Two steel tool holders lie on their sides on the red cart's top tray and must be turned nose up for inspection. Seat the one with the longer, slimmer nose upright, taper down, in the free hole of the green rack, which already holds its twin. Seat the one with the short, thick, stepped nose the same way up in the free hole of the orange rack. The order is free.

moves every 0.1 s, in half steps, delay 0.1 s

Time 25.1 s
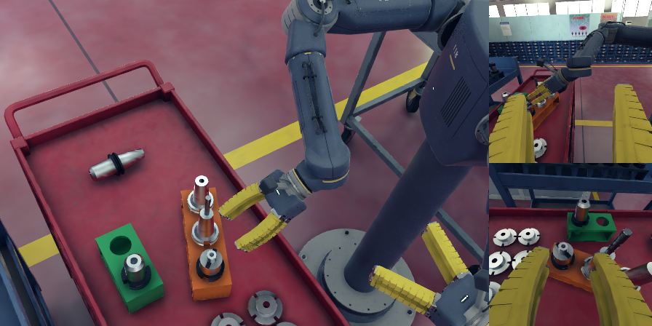C554 R518730379428559463455500589061e549670483 L588694350438507578578492563110e659766323

R485456599502496496500
R473468601502496496500
R461478600502496496500
R453484599502496496500e484488609
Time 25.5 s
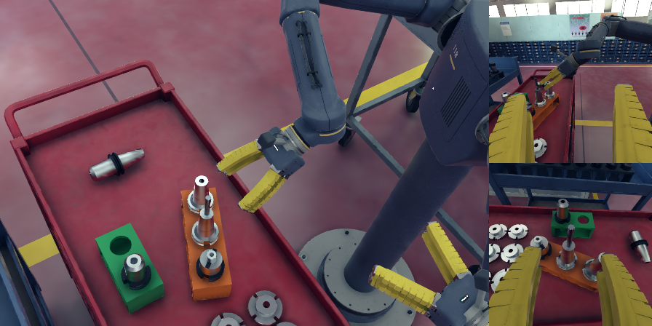C554 R514722400431561462452500588087e545664505 L588693350438507578578492563110e659766323

R445494596502496496500e488496607
R439502593502496496500e491508602
R430514586502496496500e494522594
R425520577502496498500e495528584
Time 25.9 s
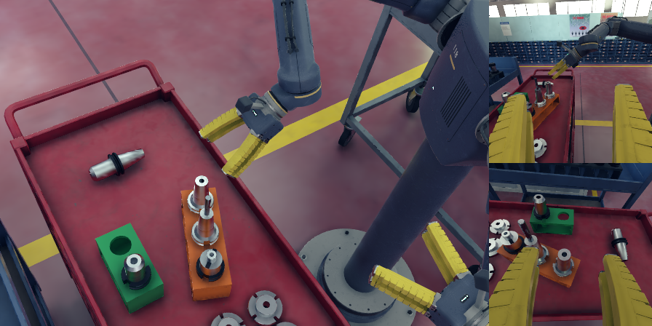C554 R502722419433563460449500586087e543665526 L588693350438507578578492563110e659766323

R420528570502496498500e497534570
R417536564501496496500e498538558
R412542555501496496500e498540544
R413546549e498542530
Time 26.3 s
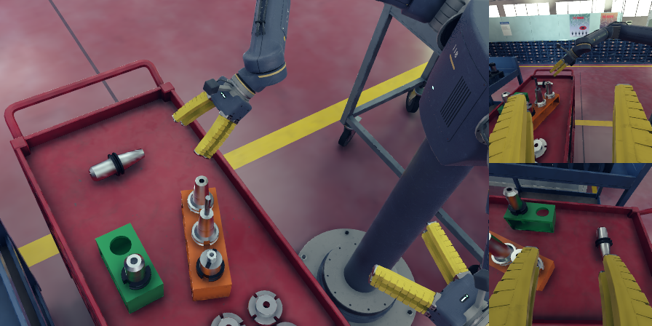C554 R485729433436565459446501584087e543673539 L588693350438507578578492563110e659766323

R413548545502496500500
R414552541502496498500
R415556535
R415560531500498498500
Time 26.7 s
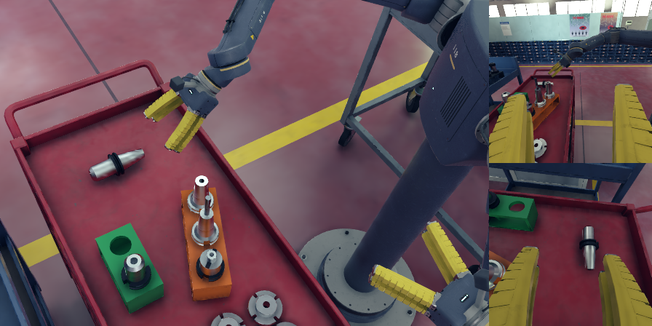C554 R467740442438566458444500583087e542682541 L588694350438507578578492563110e659766323

R424560526
R431560517500498500500
R443566503500498500500e495546459
R455568492
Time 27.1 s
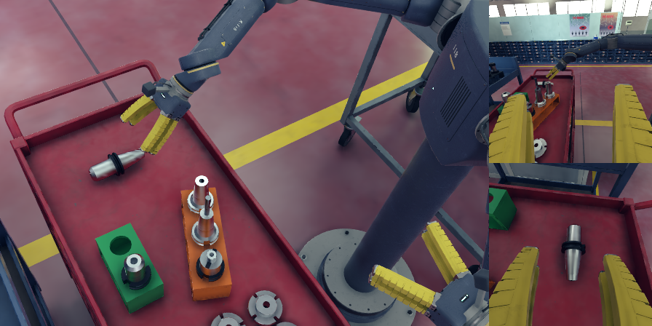C554 R452753446440567457443501582087e541692536 L588693350438507578578492563110e659766323

R470556486
R481540488
R491520491
hold
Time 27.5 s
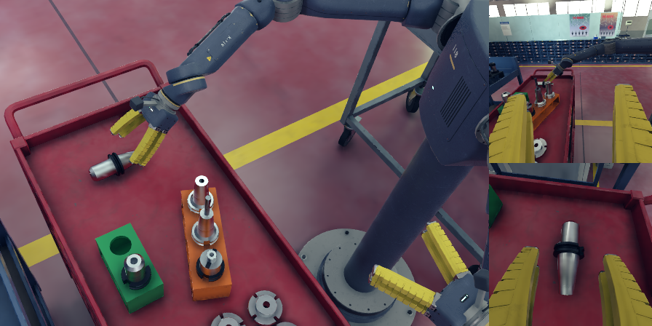C554 R448762444440567457443501582087e541699529 L588694350438507578578492563110e659766323

hold
hold
R495508495502498500500
R487520490
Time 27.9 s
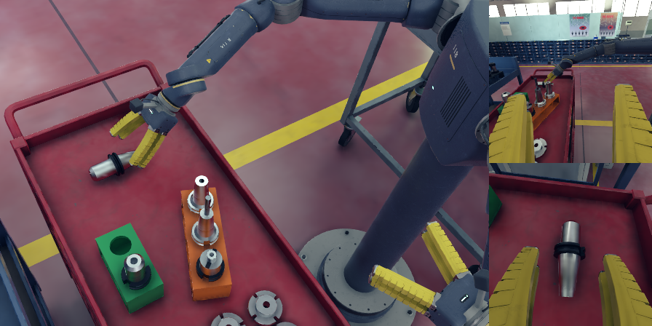C554 R447763444439567457443500582087e541699528 L588693350438507578578492563110e659766323

R480530483
R478532483
R476534481
R476534483
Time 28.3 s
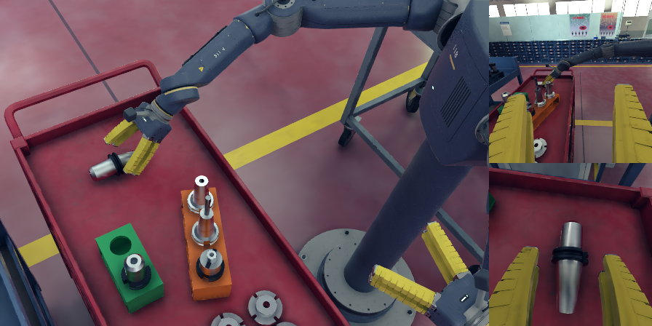C554 R443769440440567457442500581087e542706519 L588693350438507578578492563110e659766323

R480530485
R483522490
R491512493502500502500
hold
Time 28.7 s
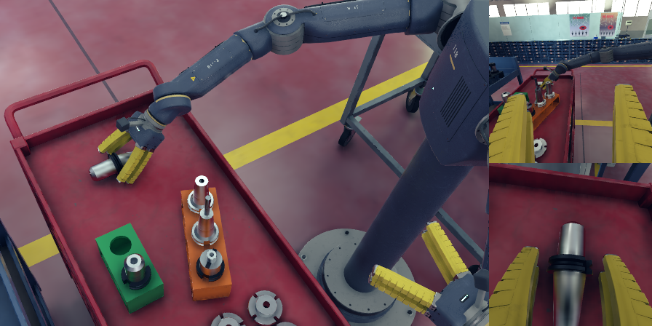C554 R440774438440567457442500581087e543711511 L588694350438507578578492563110e659766323

hold
R498500502500500500460
R498500502500500500460
R500500500500500500460
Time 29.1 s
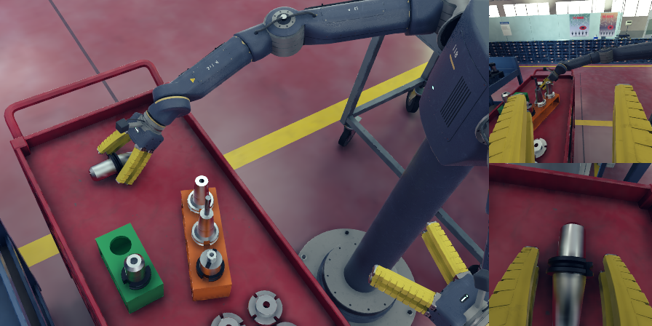C554 R439774438440567457442499581087e543711511 L588694350438507578578492563110e659766323

hold
hold
R500500500500500500460
R500500500500500500460
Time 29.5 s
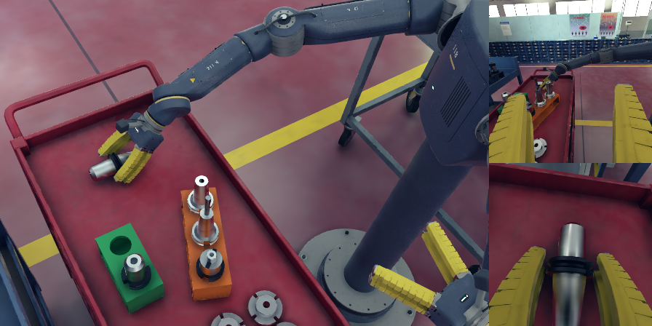C554 R439774438440567457442499581058e543711511 L588693350438507578578492563110e659766323

R500500500500500500460
R500498500500500500490
R502498500498500500490
R502494502500502500490
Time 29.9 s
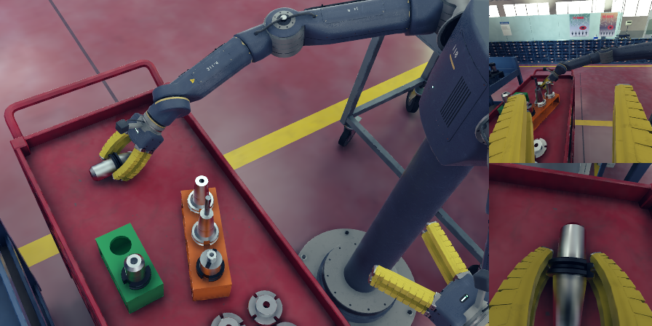C554 R439774438440567457442499581053e543711511 L587694350438507578578492563110e659766323

R505484505500506500500
R513474510500512500500
R520468517500520500500
R527474522500528500500
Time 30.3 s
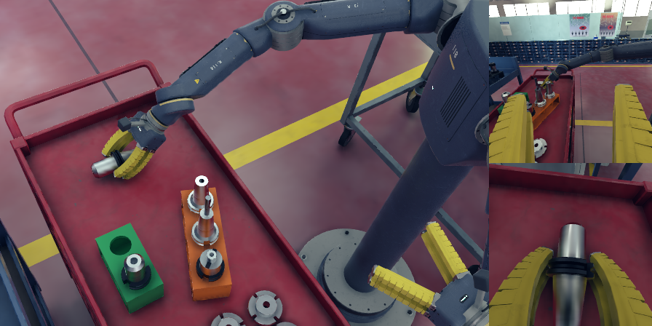C554 R442772440436567463449499586053e542706515 L587693350438507578578492563110e659766323

R533480526500534500500
R535486529500536500500
R533490528500536500500
R533498524500534500500
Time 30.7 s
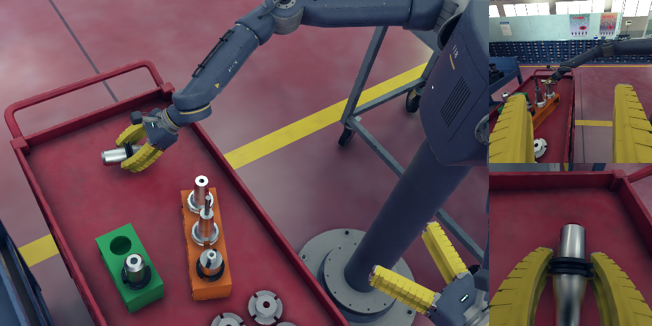C554 R449770445429567480472499596053e541700520 L587694350438507578578492563110e659766323

R527500522500530500500
R522506519500524500500
R516514514500518500500
R513516508500512500500
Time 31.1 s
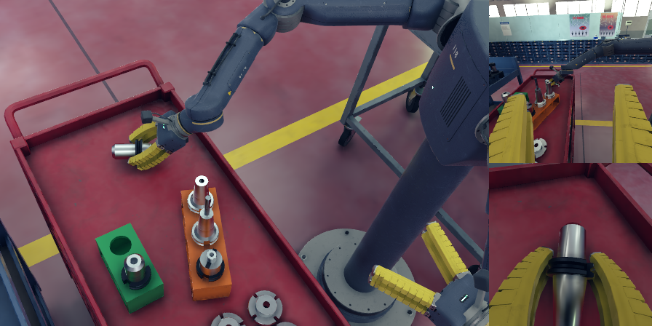C554 R453772449426567493489499599053e541700520 L587694350438507578578492563110e659766323

R508508503
hold
hold
hold
hold
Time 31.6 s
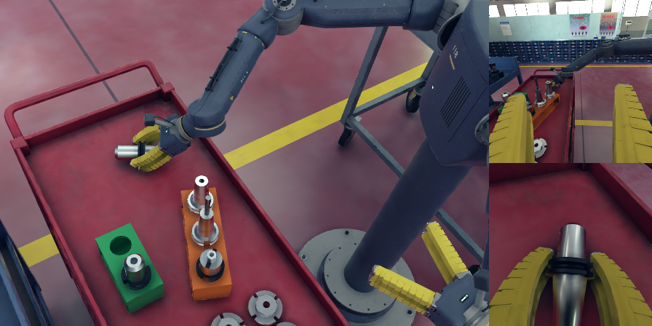C554 R454774449426567494492499600053e541701519 L587694350438507578578492563110e659766323

R502498500
R500504500500500500524
hold
hold
hold
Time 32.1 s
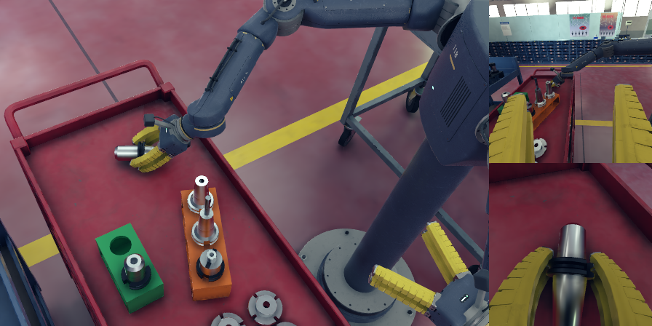C554 R454774449426567494492499600062e541701519 L588694350438507578578492563110e659766323

hold
hold
R502500500 L498500502500500500466
R510484501 L485496510498498498500
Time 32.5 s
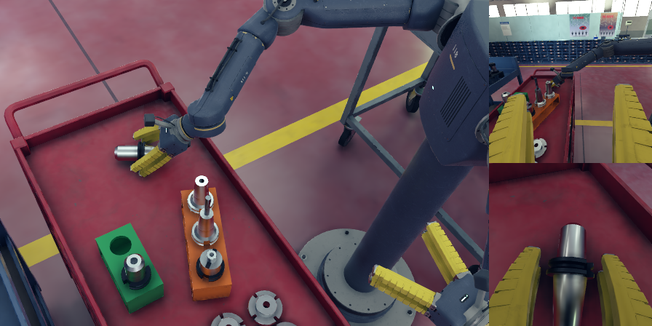C554 R454774449426567494492499600082e541701519 L587693350438507578578492563110e659766323

R520466505 L469492524497494496500
R530444514500502500500 L446486541495488493500
R535434527500504500500 L431484553495486491500
R526434550500508500500 L420482560495484489500e443462472
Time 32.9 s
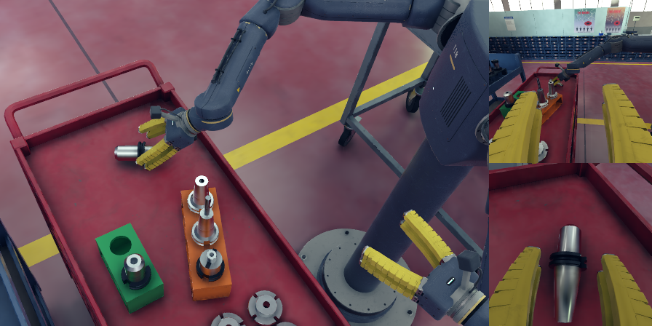C554 R460764452425566495493499600082e541692526 L577691358433513573573490568076e653762319

R514444574500510498500 L415480562496482487500e436452467
R502456593500514498500 L413478563494482487500e430440465
R493464602500514498500 L413478563493482489500e426430464
R487472603500516500500 L413480563493482489500e419424469
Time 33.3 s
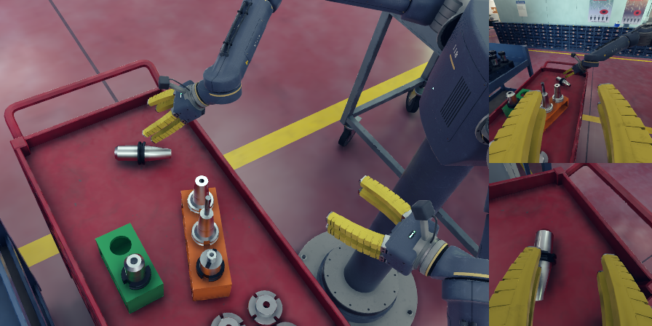C554 R461754469426567502502499600082e542683540 L560687371427522564563488576076e639750312

R484476605500516500500 L413482565493482489500e410422476
R483480603500516500500 L413488565493482489500e401424489
R480480604500516500500 L413494565494482487500e394432506
R480482604500516500500 L413502565494482487500e388444522
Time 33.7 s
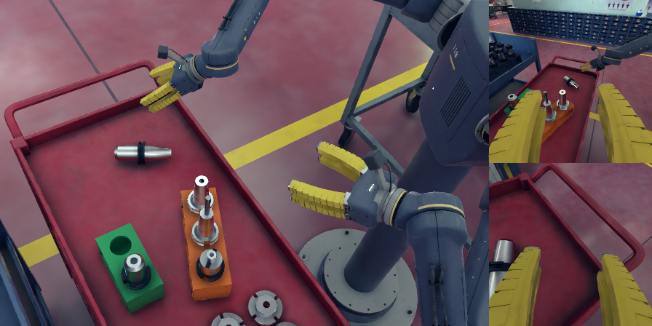C554 R458749491426567510513500599082e545679553 L542685385422532553552487584076e619734310

R480484604500516498500 L411508565493482489500
R481484598500514498500 L411516563493482489500
R482484590500514500500 L413522563495482489500
R487488571500510500500 L415530564496482487500
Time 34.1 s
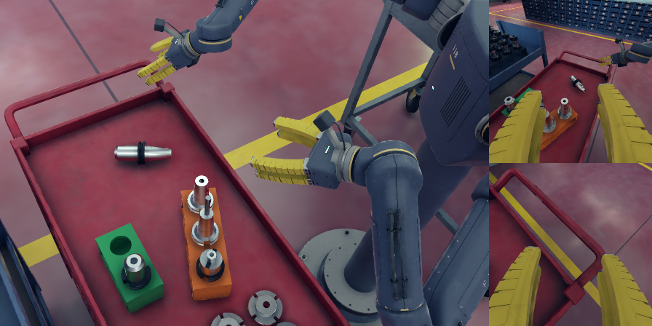C554 R455746511428567517523500597082e549678564 L524688398419541542540487591076e597726319

R492492547500508500500 L417536564494484487500
R495494524e503490506 L419542562493484489500e429466549
L422546560493484489500e441454539
L422552558493484489500e448434528
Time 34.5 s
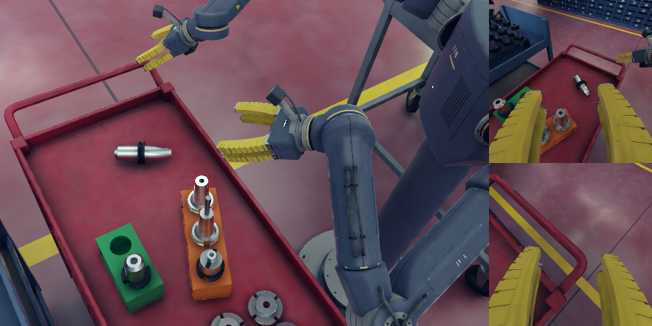C554 R454745518429567520527500596082e551677566 L508696412418549530528488595076e582719330

L422556558495486489500e452416524
L426562555495486491500e456412527
L429564551495486489500e453422538
L429568551495488489500e451438552
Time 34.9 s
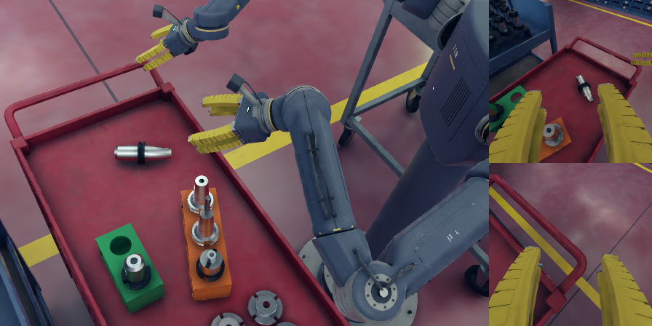C554 R454745518429567520527500596082e551677566 L493708423420556520518491598076e573702336

L431568551495488489500e449454564
L431570551495488491500e448470574
L431570551495486491500e449486582
L431572551495486489500e452488587
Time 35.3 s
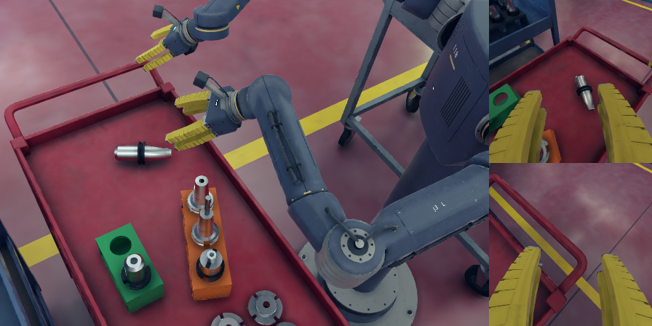C554 R454745518429567520527500596082e551677566 L478722434422562511508493599076e563695351

L433574550495488489500e454476591
L433572548495488491500e460466592
L436572544495488491500e463468596
L441568539495490491500e470478595
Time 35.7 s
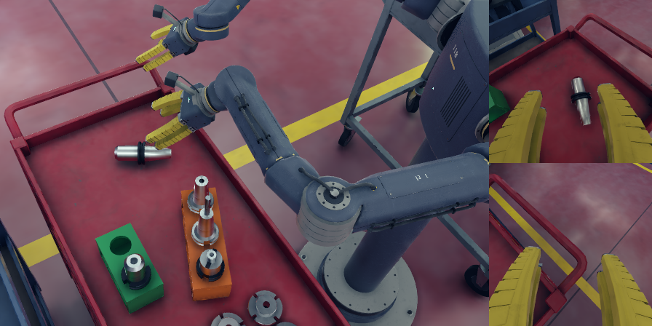C554 R454745518429567520527500596082e551677566 L465737444426567502499497600076e554690370

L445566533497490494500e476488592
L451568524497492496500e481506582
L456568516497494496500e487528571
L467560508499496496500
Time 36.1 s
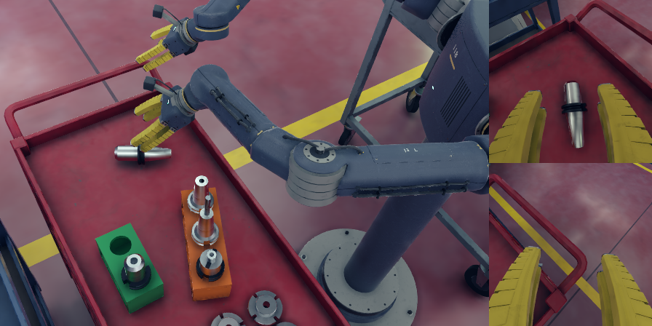C554 R454745518429567520527500596082e551677566 L454751449429570495493500600076e551691387

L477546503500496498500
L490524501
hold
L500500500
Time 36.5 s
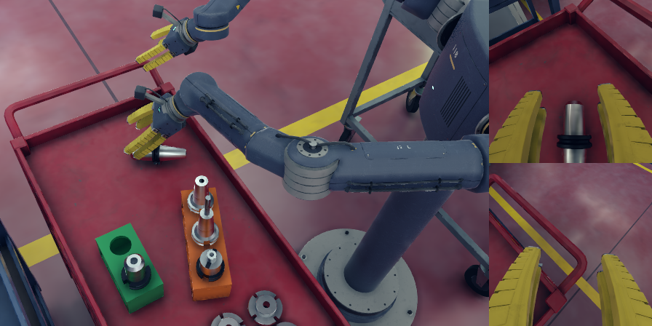C554 R454745518429567520527500596082e551677566 L451757450429571494492500600076e550696391

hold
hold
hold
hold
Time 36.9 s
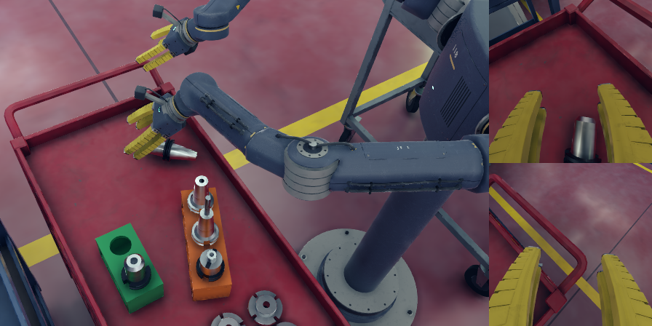C554 R454745518429567520527500596082e551677566 L451757449429571494492500600076e550696391

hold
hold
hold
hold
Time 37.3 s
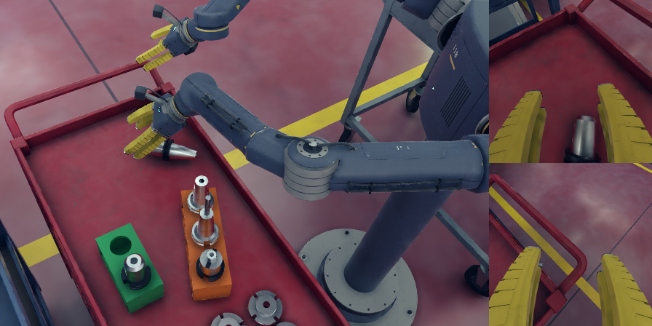C554 R454745518429567520527500596082e551677566 L451757449429571494492500600076e550696391

hold
L505502505500506500500
L513506512500512500500
L520512519500518500500
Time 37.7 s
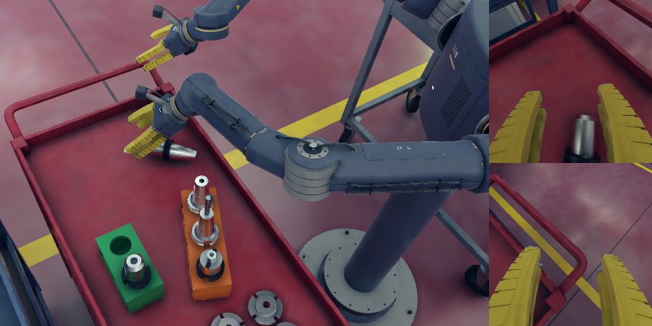C554 R454745518429567520527500596082e551677566 L453757451429571497496500600076e551696390

L525518521500524500500
L527524524500526500500
L523528521500522500500
L514536516500516498500
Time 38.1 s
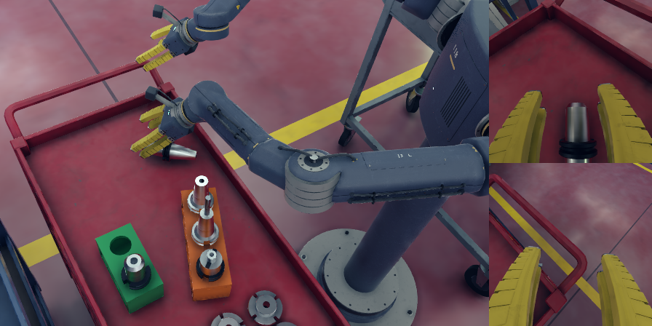C554 R454745518429567520527500596082e551677566 L458762455430570508512500599076e551699385

L505540509
L500538502
L500532502
L500518500
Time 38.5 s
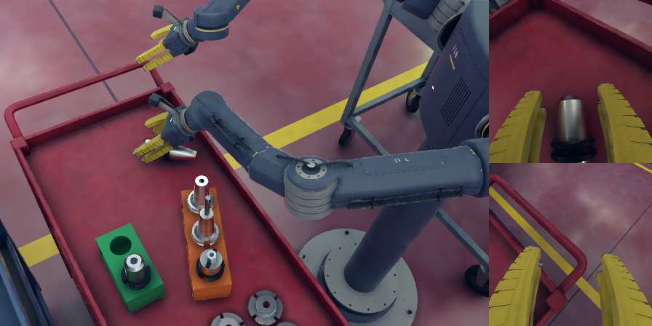C554 R454745518429567520527500596082e551677566 L458769456430571511515500599076e552704385

L500508500
hold
L500500500500502500460
L500500500500502500460
L500500500500500500460
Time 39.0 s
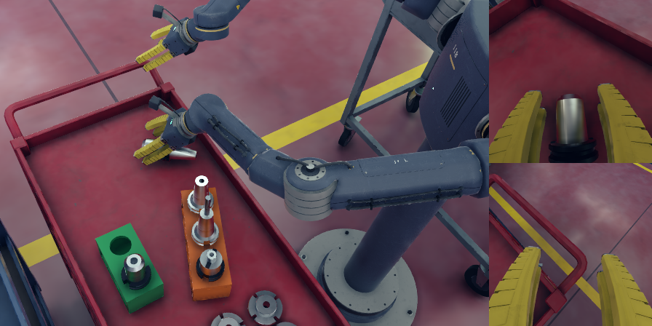C554 R454745518429567520527500596082e551677566 L458770456431571511516500599076e552705385

hold
hold
L500500498500500500460
L500498500500500500470
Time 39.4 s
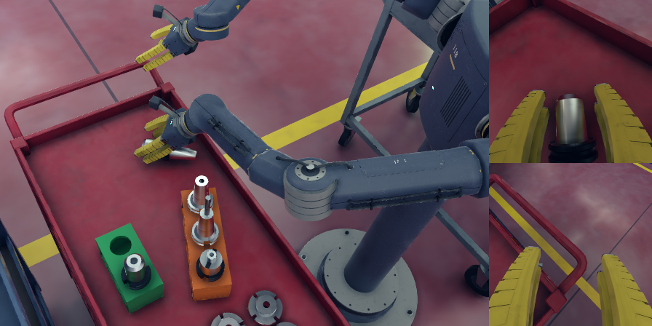C554 R454745518429567520527500596082e551677566 L458770456431571511516500599056e552705385

hold
hold
L500500500
L500498500
